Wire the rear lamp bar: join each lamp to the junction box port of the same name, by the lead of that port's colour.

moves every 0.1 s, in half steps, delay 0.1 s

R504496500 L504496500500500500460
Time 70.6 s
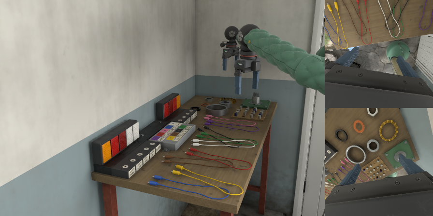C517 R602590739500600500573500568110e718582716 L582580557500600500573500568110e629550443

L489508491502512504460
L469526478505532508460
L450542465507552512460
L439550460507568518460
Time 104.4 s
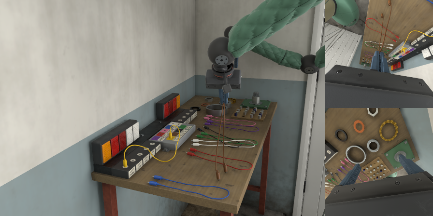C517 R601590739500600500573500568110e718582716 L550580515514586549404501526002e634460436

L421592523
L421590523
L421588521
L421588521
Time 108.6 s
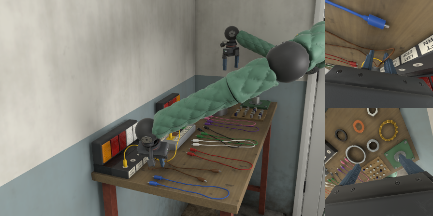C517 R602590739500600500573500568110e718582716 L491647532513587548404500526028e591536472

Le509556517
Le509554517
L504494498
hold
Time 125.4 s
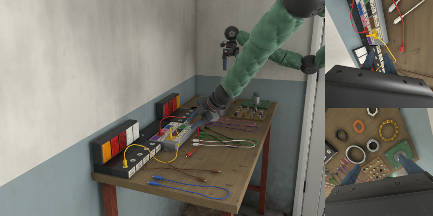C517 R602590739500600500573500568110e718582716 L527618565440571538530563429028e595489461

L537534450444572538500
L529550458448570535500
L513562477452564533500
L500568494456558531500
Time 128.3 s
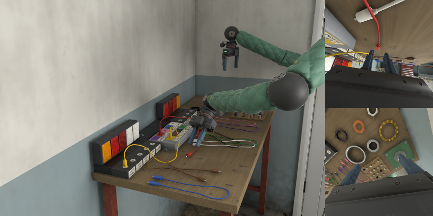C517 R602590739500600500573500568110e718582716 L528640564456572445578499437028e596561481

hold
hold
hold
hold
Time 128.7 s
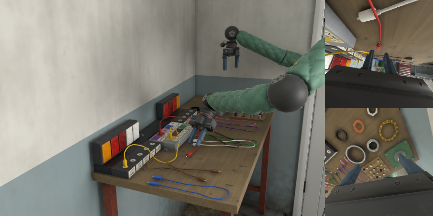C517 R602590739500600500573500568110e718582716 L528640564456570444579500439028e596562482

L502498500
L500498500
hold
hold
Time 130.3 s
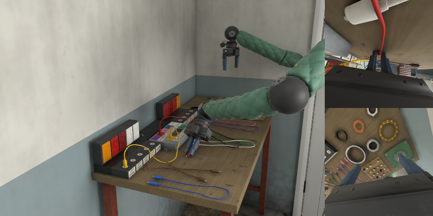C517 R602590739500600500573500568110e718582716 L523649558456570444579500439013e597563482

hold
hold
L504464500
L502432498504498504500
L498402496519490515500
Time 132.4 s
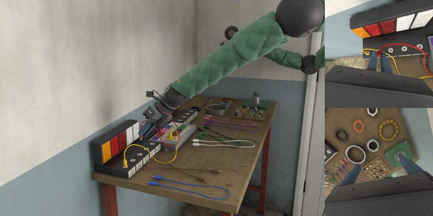C517 R602590739500600500573500568110e718582716 L472616537437576513556534575012e593507462

L454564497548476495500
L494570500532484496500
L526558496518492497500
L539532489
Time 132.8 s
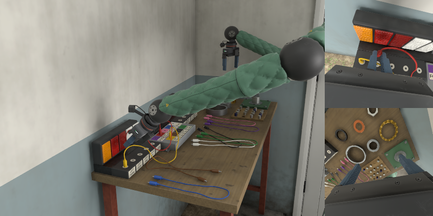C517 R602590739500600500573500568110e718582716 L460628535436572528542503591012e597534463

L535508486
L523500488
hold
L506498498
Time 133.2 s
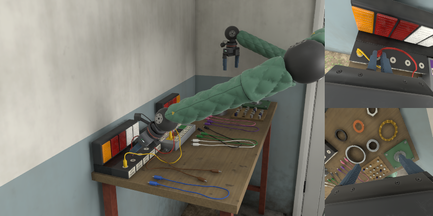C517 R602590739500600500573500568110e718582716 L466633534436571529542500591012e599534461

L506498498
hold
hold
hold
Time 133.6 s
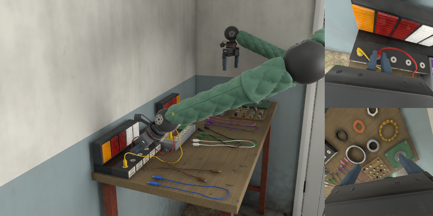C517 R602590739500600500573500568110e718582716 L466634534436571529542500591012e599534461

L508492497
L510492497
L510492497
hold
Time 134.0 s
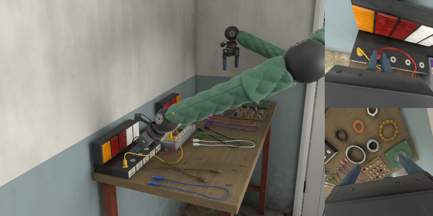C517 R602590739500600500573500568110e718582716 L466633534436571529542500591012e599534461

L508494497
hold
hold
L506502498
L504512498500500502500
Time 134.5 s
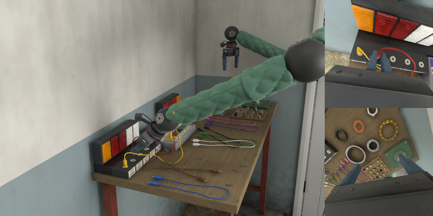C517 R602590739500600500573500568110e718582716 L466633534436571529542500591012e599533461

L504516500
L504512500
L504510500
L504514498
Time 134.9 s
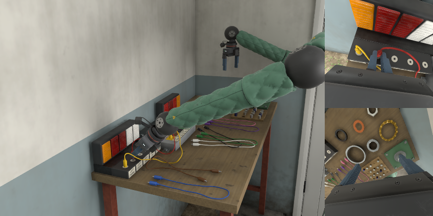C517 R602590739500600500573500568110e718582716 L466637534436571530542500591012e600539462

L504518498
L502522500
L502522500
hold
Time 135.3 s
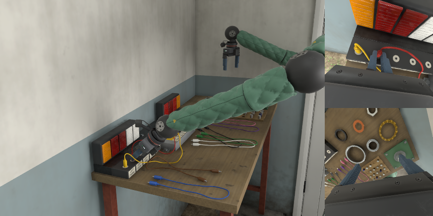C517 R602590739500600500573500568110e718582716 L466639534435570530542500591012e601542463

L504508498
L506500498
L506498498
hold
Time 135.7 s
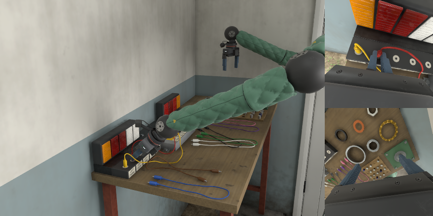C517 R602590739500600500573500568110e717581715 L466639534435570530542500591012e601542463

hold
hold
L506498500500498500516
hold
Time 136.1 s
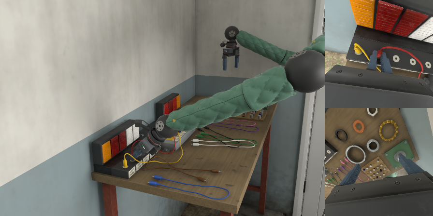C517 R602590739500600500573500568110e718582716 L466639534436570530542500591012e600541463

hold
hold
hold
Le505534512
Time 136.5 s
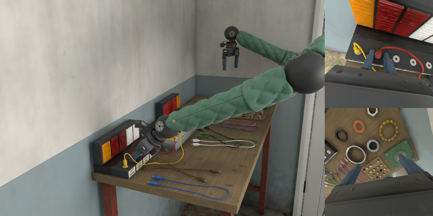C517 R602590739500600500573500568110e718582716 L465640534436571529541500591028e601542463

Le513554513
Le519566515
Le521570517
L504496498e521572521
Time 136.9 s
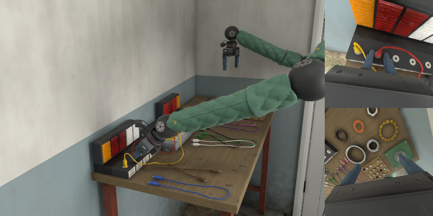C517 R602590739500600500573500568110e718582716 L466640534436571529541500591028e604547462

Le522574523
Le522574527
Le520574531
L516482495500500502489e521548515
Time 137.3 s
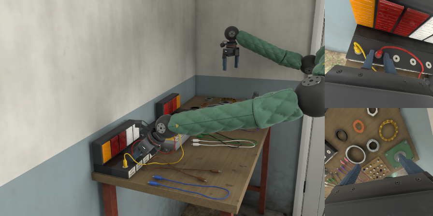C517 R602590739500600500573500568110e718582716 L466640534436571529541500591028e609559463

L535460486e525508482
L547426477e521470459
L549398477502498498500e517454453
L559390490508492493500
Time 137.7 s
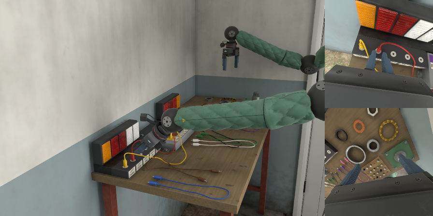C517 R602590739500600500573500568110e718582716 L473626530435570529541500591017e618558454

L583404511519484485500
L606432529529476476500
L621468542532472472500
L632496552534468468500e564566500
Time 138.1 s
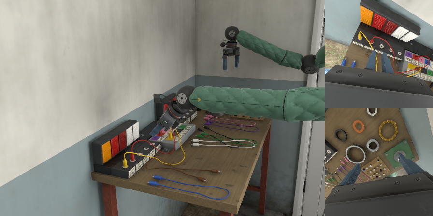C517 R602590739500600500573500568110e718582716 L489612533440574532528483594017e628559448

L636508555536464466500e565570506
L634510555536462464500e561570512
L634512554536460462500e561572518
L636510553535458458500
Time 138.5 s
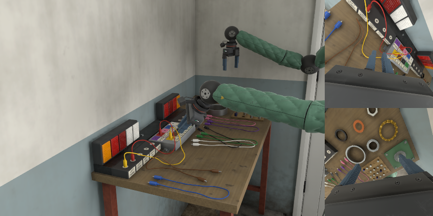C517 R602590739500600500573500568110e718582716 L517614544450579536496456590017e644573447

L632508554533458456500
L630510554531456456500
L634510555531454454500e565570540
L636510553529454454500e565566542
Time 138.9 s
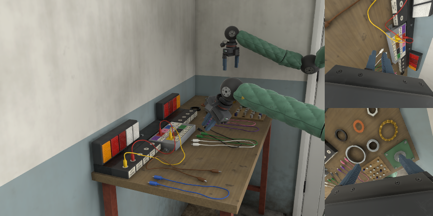C517 R602590739500600500573500568110e718582716 L543616554462583541454445570017e660588452

L632508552525454454500e563564546
L632510552523454452500e565564552
L632508554519456455500e568560554
L636510553517456455500e572558557
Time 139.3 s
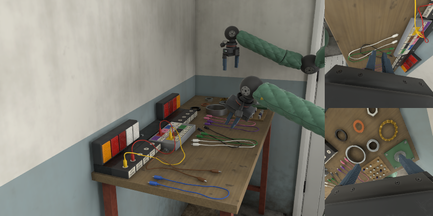C517 R602590739500600500573500568110e718582716 L570618564475586545419456539017e676601460

L636510553515456455500e576556559
L630518554513460457500e580550563
L618536555510464461500
L589554550506470468500
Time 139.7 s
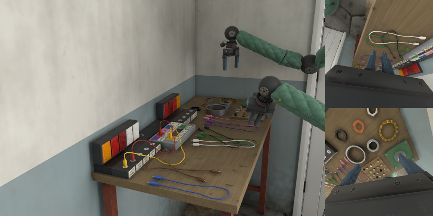C517 R602590739500600500573500568110e717582716 L597622576487587548402481508017e695612471

L553568543504476474500
L524570533503482480500
L507558522503490488500
L501538514502496494500
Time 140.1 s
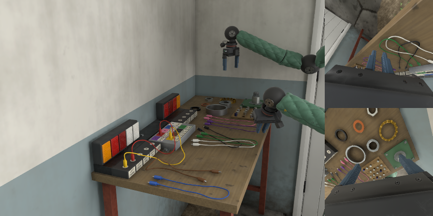C517 R602590739500600500573500568110e717581715 L607636584495587549400499491017e708619483

L502520506
L504506502
hold
hold
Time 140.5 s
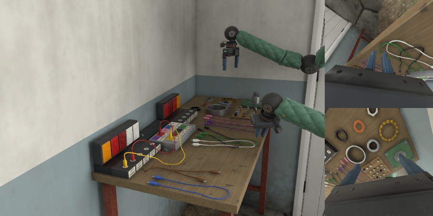C517 R602590739500600500573500568110e717581715 L606641585496587550400500491017e709620486

hold
hold
hold
L502498500
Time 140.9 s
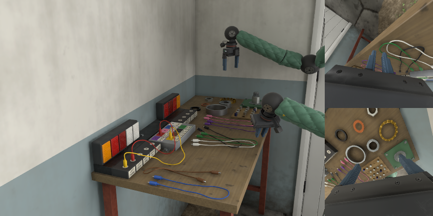C517 R602590739500600500573500568110e717581715 L606640585496587550400500491017e709620486

L500500500
L498500500
hold
hold
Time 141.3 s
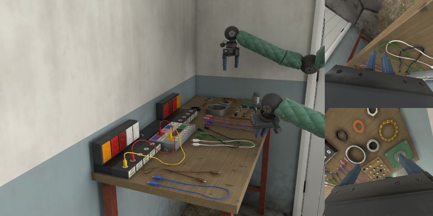C517 R602590739500600500573500568110e717581715 L606641585496587550400500491017e709621486

hold
L501504514
L500512528
L496516534
L496516532e479514523
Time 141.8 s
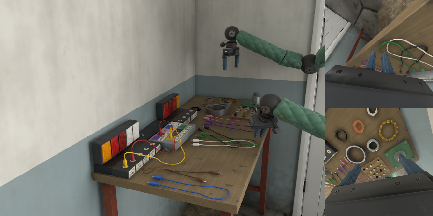C517 R602590739500600500573500568110e717581715 L605643589496587550400500491017e708622488

L499520520e487508515
L502524506e497506508
L504520500e500504506
L504512498e496504506
